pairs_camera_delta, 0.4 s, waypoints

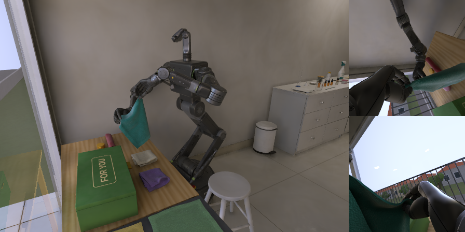R -324 20 1273, 21 56 -80, -80 -37 -47, 0, tips 16 42 123, 23 55 126, 3 53 125, -13 48 122, -27 51 109. L -208 -113 1241, -61 79 -5, 47 31 -83, 0, tips 20 -44 122, 20 -60 126, 4 -50 123, -13 -50 121, -28 -53 110. Base. Camera 1419, -1 -94 -35

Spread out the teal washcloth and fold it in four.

R: position x=+0 y=+0 z=+0 thumb thumb_x=+4 thumb_y=+27 thumb_z=-13 index index_x=-3 index_y=-17 index_z=-8 middle middle_x=+1 middle_y=-7 middle_z=-3 ring ring_x=+0 ring_y=+0 ring_z=+0 little little_x=+0 little_y=+0 little_z=+0 | L: position x=+0 y=+0 z=+0 thumb thumb_x=-1 thumb_y=-22 thumb_z=-12 index index_x=-1 index_y=+21 index_z=-8 middle middle_x=+0 middle_y=+2 middle_z=-1 ring ring_x=+0 ring_y=+0 ring_z=+0 little little_x=+0 little_y=+0 little_z=+0 | base forward=+0 left=+0 turn_left=+0.0
